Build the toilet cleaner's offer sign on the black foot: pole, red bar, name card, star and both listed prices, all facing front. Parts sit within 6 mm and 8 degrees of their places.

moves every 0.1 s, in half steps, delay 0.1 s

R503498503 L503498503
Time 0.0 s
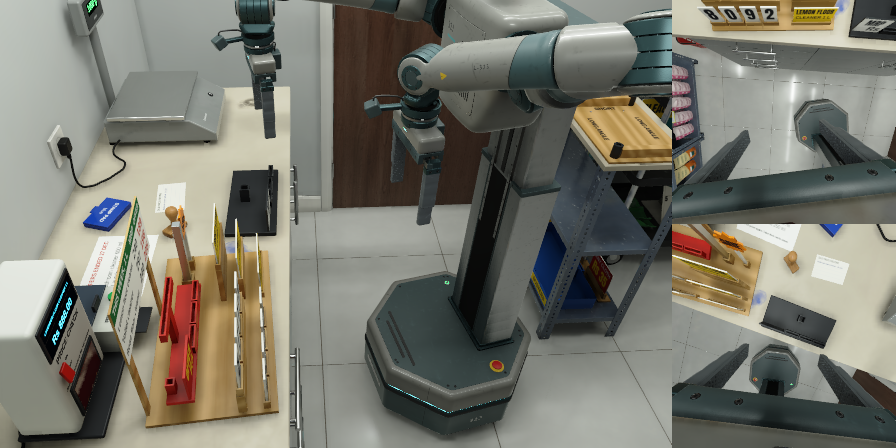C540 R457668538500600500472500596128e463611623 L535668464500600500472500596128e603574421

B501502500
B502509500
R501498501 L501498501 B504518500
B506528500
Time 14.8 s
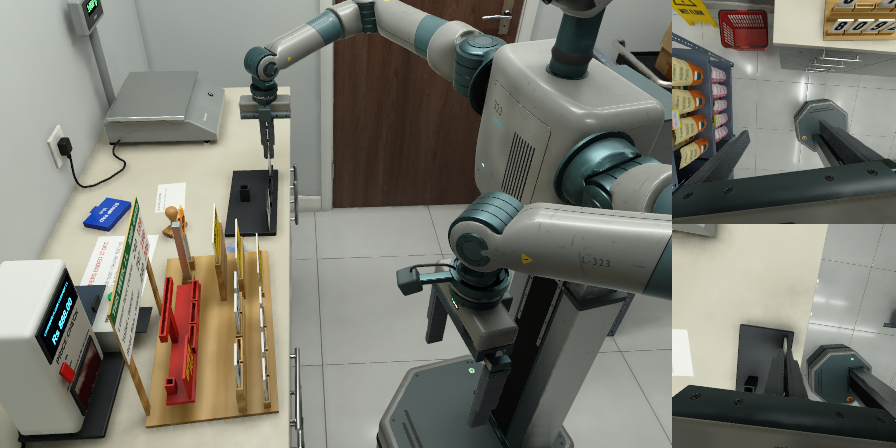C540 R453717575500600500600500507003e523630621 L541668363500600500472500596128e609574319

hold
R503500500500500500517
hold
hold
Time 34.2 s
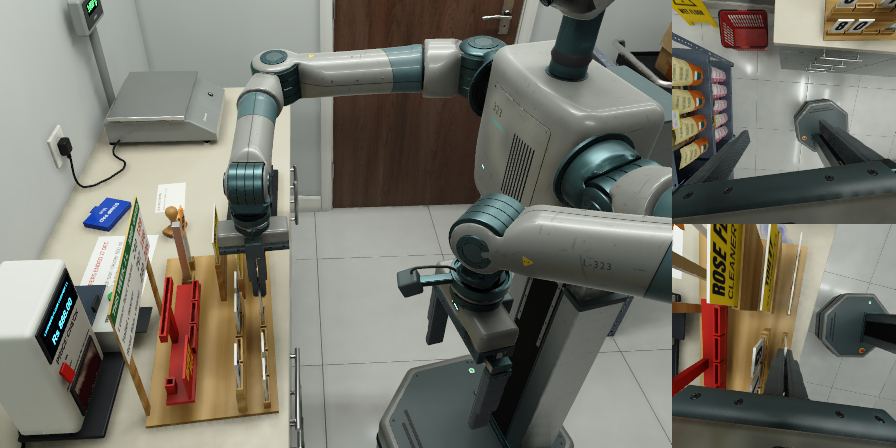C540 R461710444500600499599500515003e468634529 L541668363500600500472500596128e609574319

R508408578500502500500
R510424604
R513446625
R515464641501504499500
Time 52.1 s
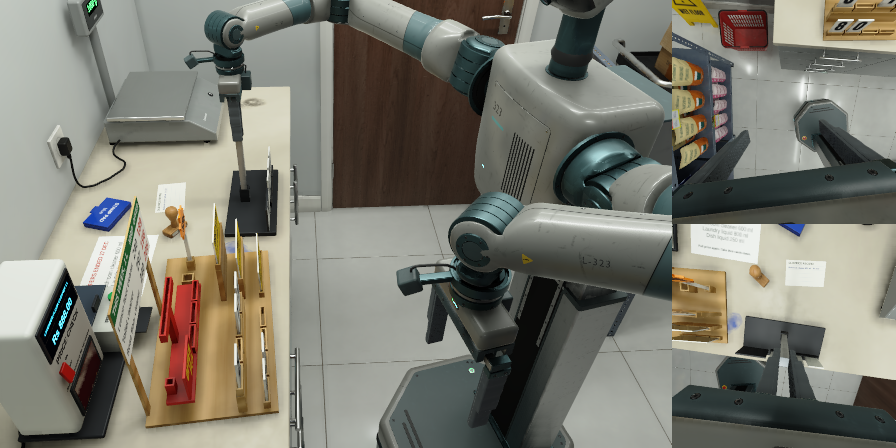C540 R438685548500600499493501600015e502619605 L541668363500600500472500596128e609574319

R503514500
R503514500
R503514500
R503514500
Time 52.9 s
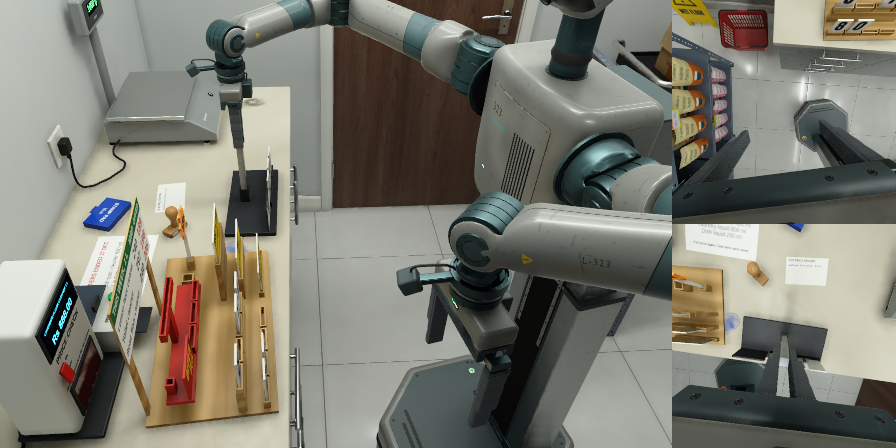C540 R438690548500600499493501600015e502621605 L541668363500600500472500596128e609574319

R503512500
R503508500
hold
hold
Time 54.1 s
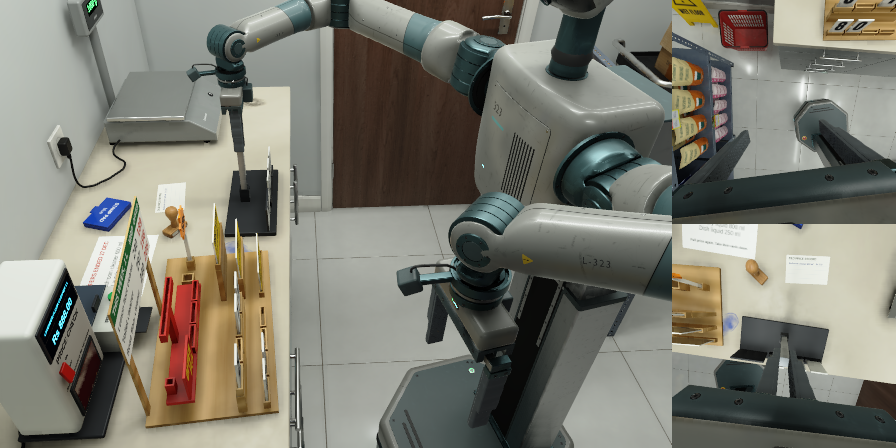C540 R439693548500600499493501600015e502622605 L541668363500600500472500596128e609574319

hold
hold
R503498500
R503494500
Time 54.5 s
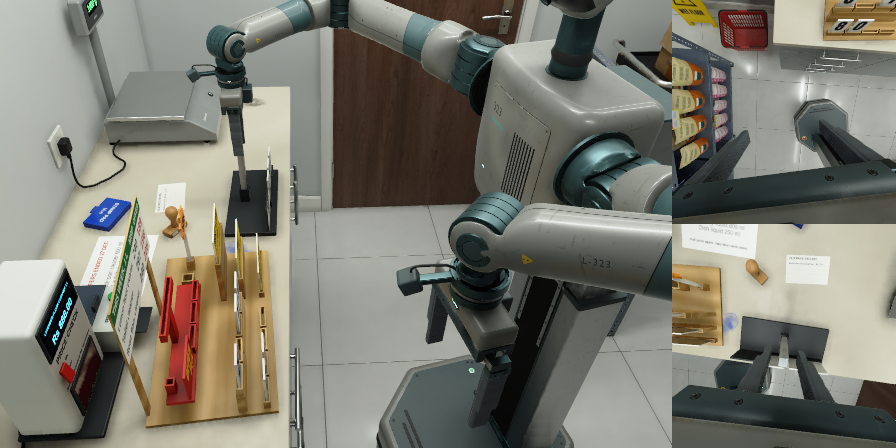C540 R438693548500600499493501600046e502622605 L541668363500600500472500596128e609574319

R503476500e497488497
R503454500e498476496
R502430491e494470492
R502418477500500503500
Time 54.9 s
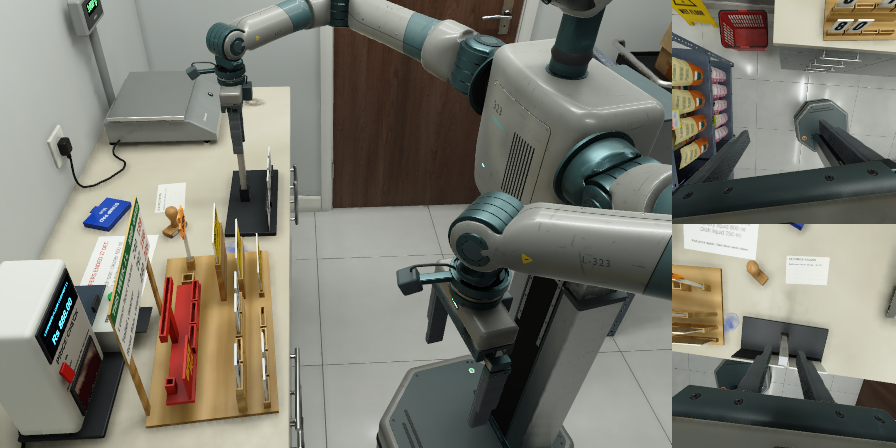C540 R438691548500600499493501600046e502621605 L541668363500600500472500596128e609574319

R502428442500498508500
R500454405501498514500
R501484377501498517500
R499500361498498520500
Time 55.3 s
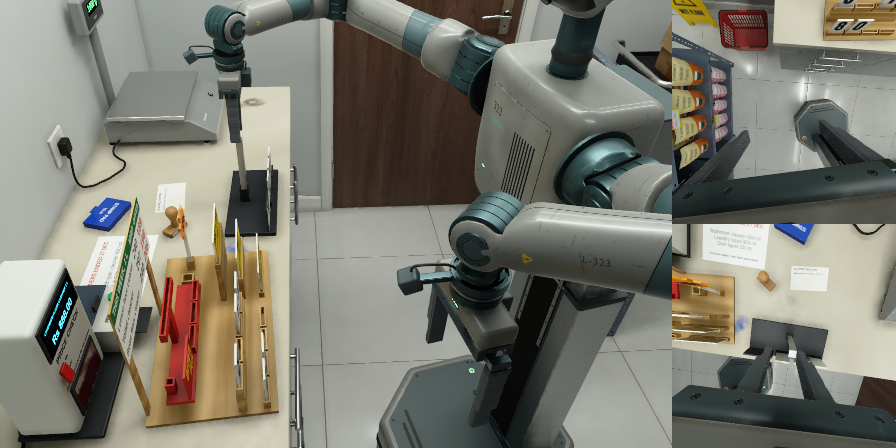C540 R438680541497600499492501600046e500616603 L541668363500600500472500596128e609574319

R500508354498496520500e442490433
R502512353497496521500e440490426
R502512353497496521500e440486421
R502512353497498521500e436492409
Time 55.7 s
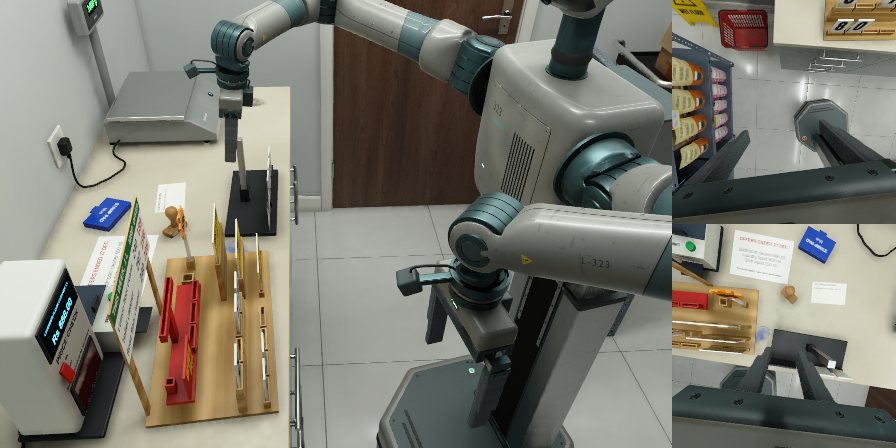C540 R438681520487599499491500600046e492615593 L541668363500600500472500596128e609574319

R502510353497498521500
R500512354497498521500
R500510354497496521500
R500512354497496521500
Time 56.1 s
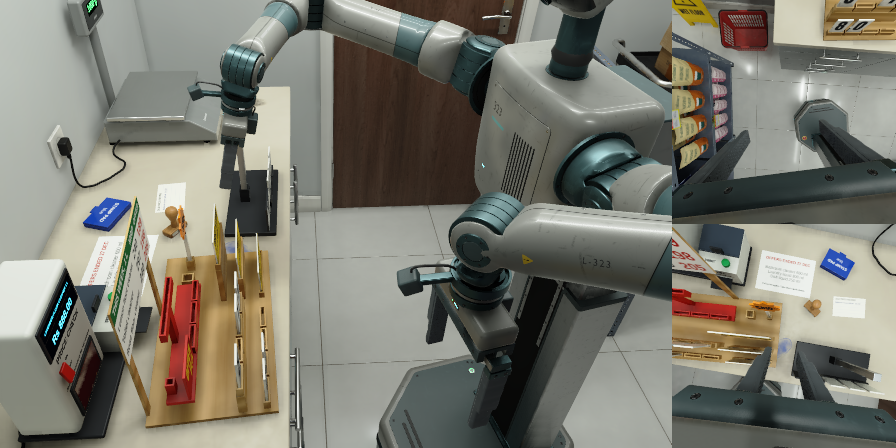C540 R438683497475597498490500599046e483614579 L541668363500600500472500596128e609574319

R502512353497496521500
R502510353497496521500e452500372
R502510353497498521500
R502510353497498521500
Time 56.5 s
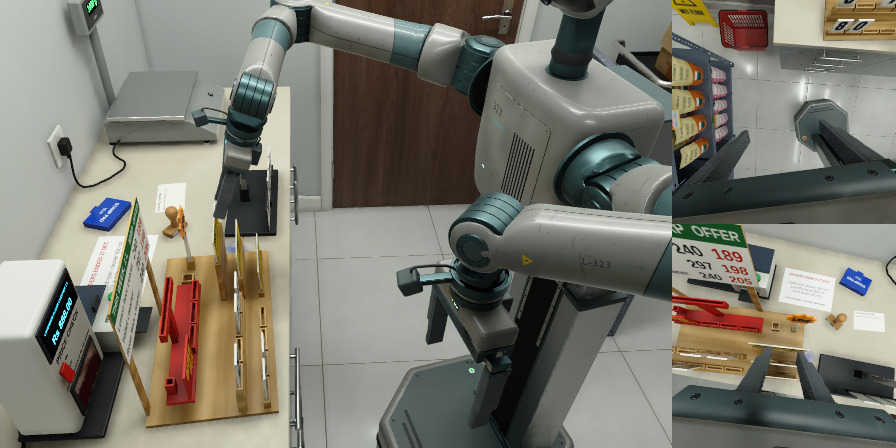C540 R438685475465594496488500599046e474614561 L541668363500600500472500596128e609574319

R500512354497498521500
R500512354497496521500
R496516356497496521500
R489524360497496521500
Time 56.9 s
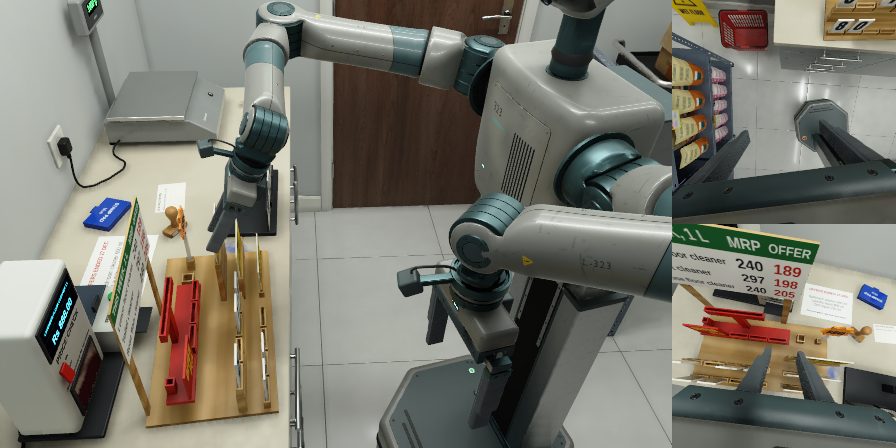C540 R439687452455589495487499599046e469615540 L541668363500600500472500596128e609574319

R477544374497498519500
R464562388496498516500
R452574416498498511500
R448578442498498509500
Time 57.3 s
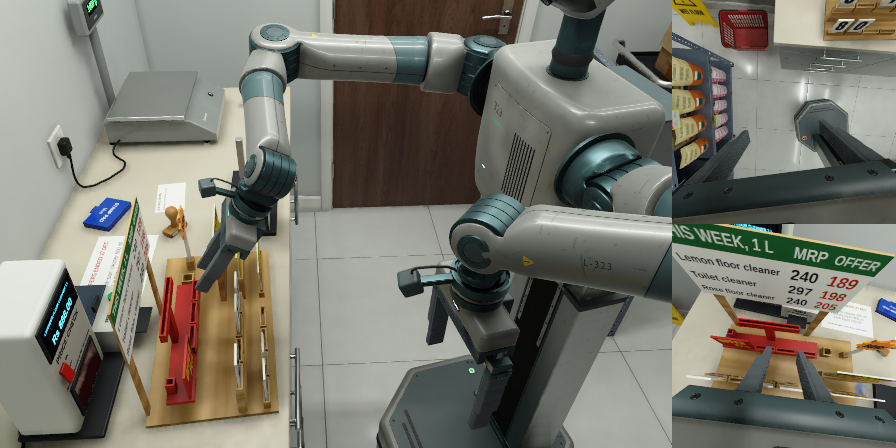C540 R436693431447584493486499599046e469620519 L541668363500600500472500596128e609574319

R453568468
R461556486
R473538497
R483524501
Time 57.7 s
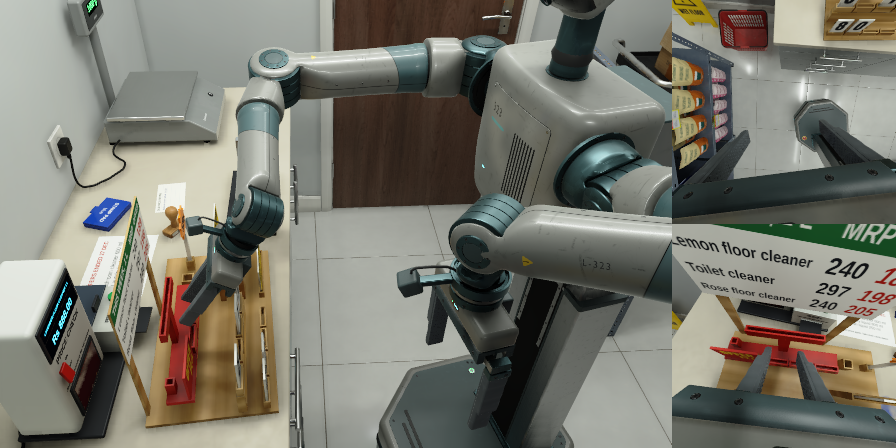C540 R429704423444583492485499599046e469628511 L541668363500600500472500596128e609574319

R490514502
R497506503
hold
hold
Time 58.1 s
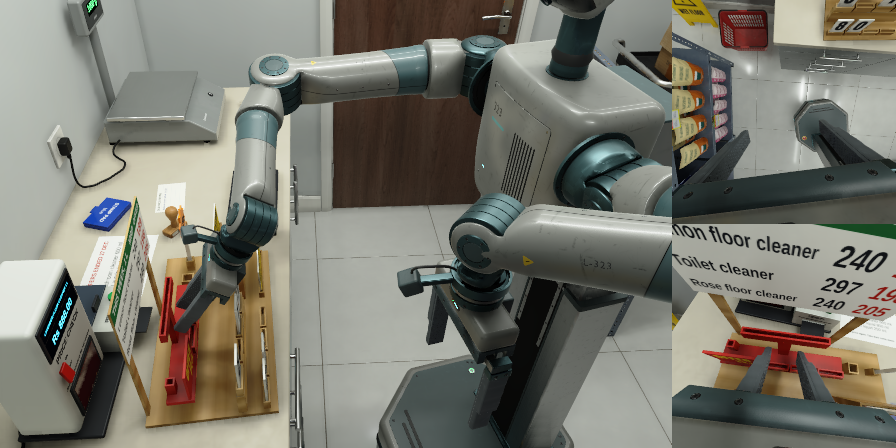C540 R426708422444582492485500599046e469630510 L541668363500600500472500596128e609574319

hold
hold
R502498504
R500498506
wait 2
R502498504
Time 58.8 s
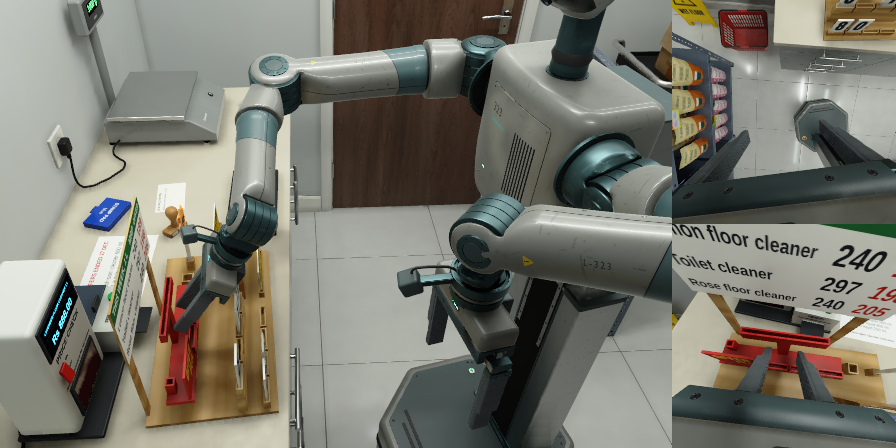C540 R426708423444582492485500599046e469630511 L541668363500600500472500596128e609574319

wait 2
R493508502
R483522501499500501500
R473534500
R470542500
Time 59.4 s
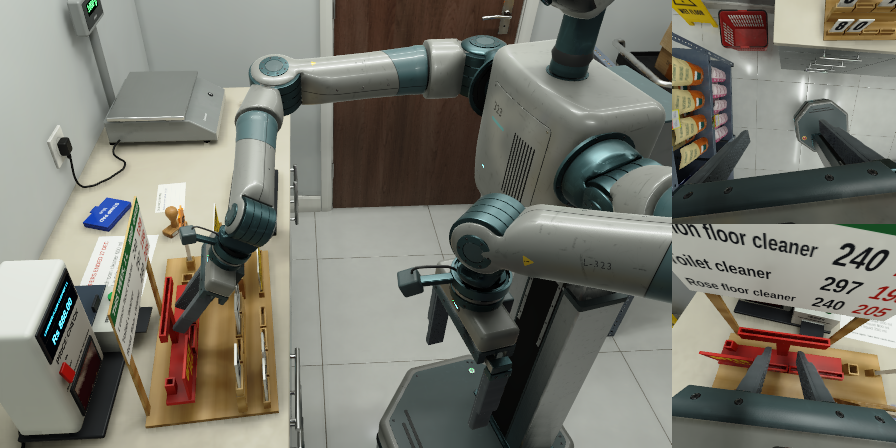C540 R425709423444582492485500599046e469631511 L541668363500600500472500596128e609574319

R470540500
R476536500
R482526499
R489518501
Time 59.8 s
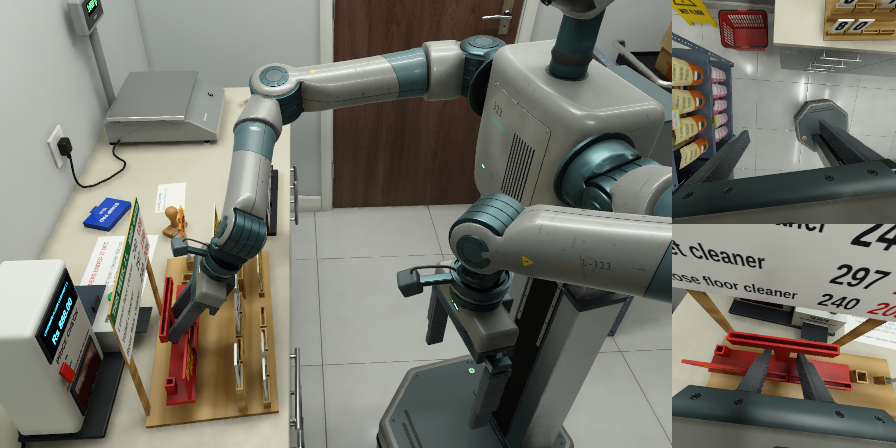C540 R420715422443582492485500599046e470635509 L541668363500600500472500596128e609574319

hold
hold
hold
hold
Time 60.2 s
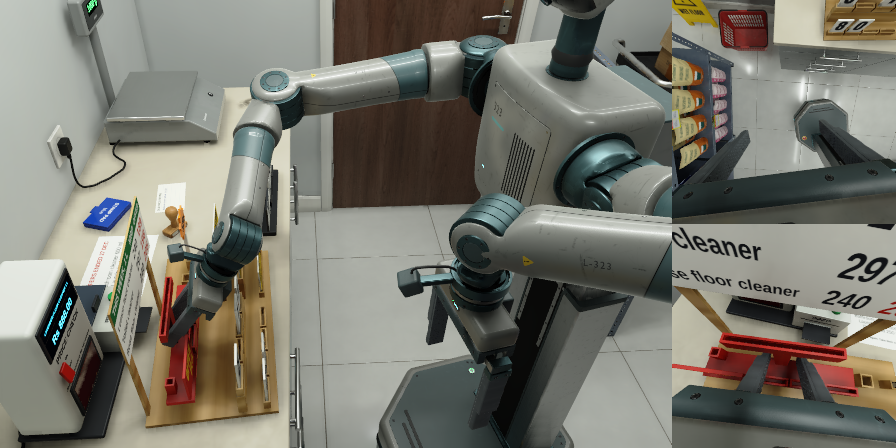C540 R419718422443582491485500599046e470637508 L541668363500600500472500596128e609574319

R501498501500502500460
R501498501500502500460
R501498501500500500460
R502498504500500500490
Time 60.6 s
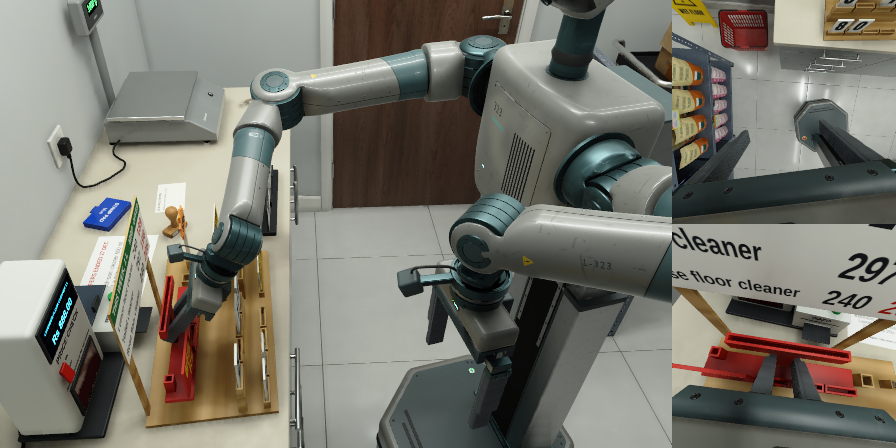C540 R419718422443582492486500599024e470637508 L541668363500600500472500596128e609574319

R502494504500500500490
R502474504500500500490
R500450503
R500420503
R503402503
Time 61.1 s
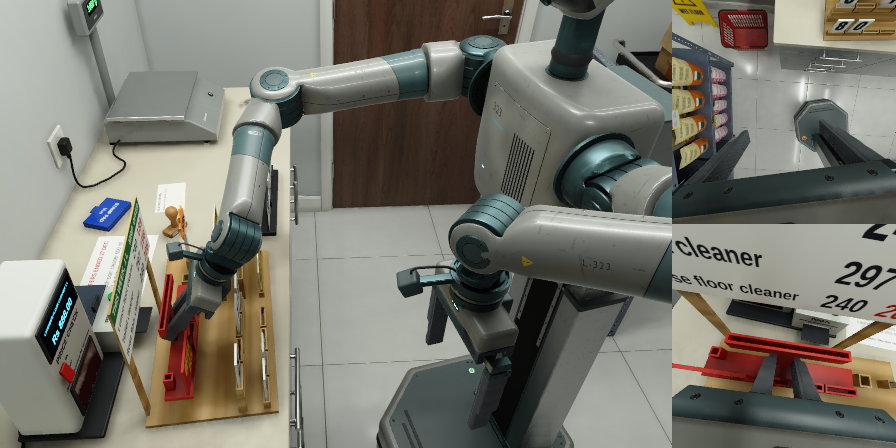C540 R419715422443582492485500599024e470635508 L541668363500600500472500596128e609574319

R505390507
R505386513
R505386524
R506386541
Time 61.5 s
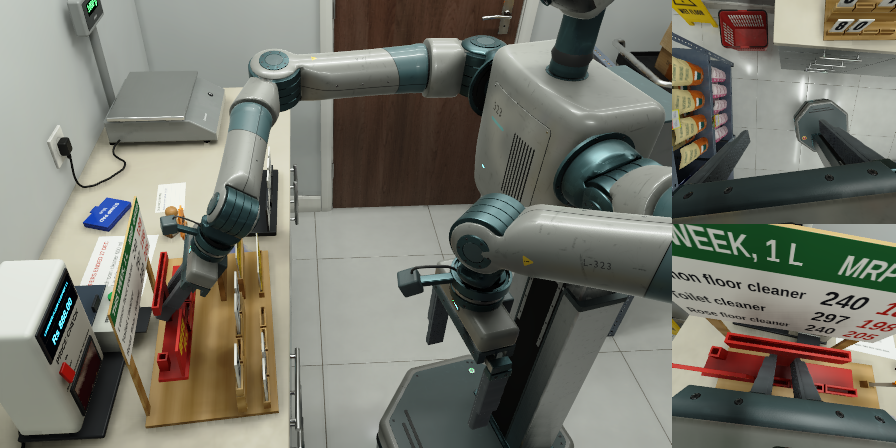C540 R419700422443582492485500599024e469626511 L541668363500600500472500596128e609574319

R509392562500502500500
R512398582
R515414603
R515430620500502500500
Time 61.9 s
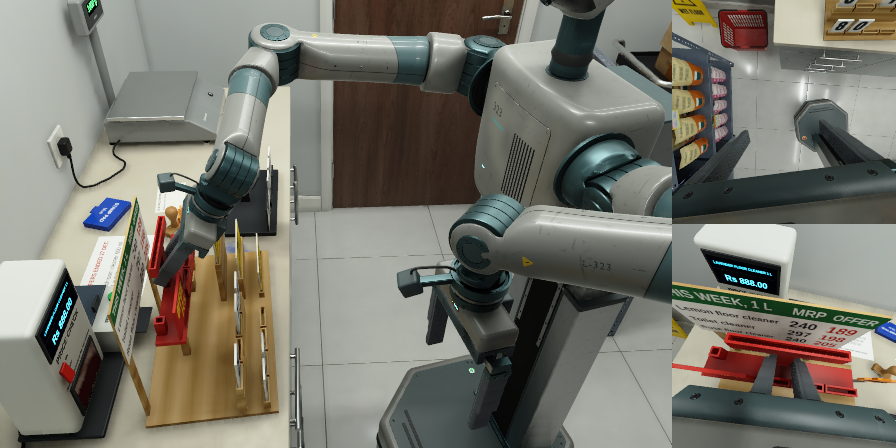C540 R420684430443582492486500599024e469616519 L541668363500600500472500596128e609574319

R518448635
R519462645500504500500
R520472651
R521476652
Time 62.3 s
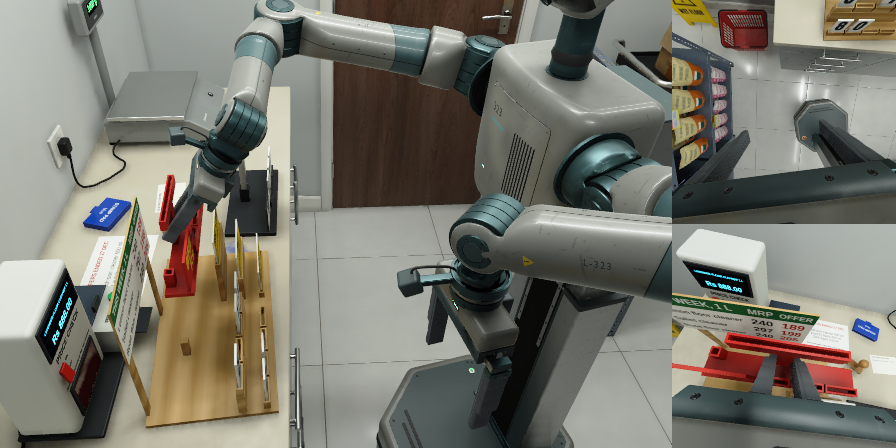C540 R421675449443582492486500599024e470610538 L541668363500600500472500596128e609574319

R521478655500504497500
R521478655e547492638
R521478655501504499500e554494636
R521480655500504500500e563498636
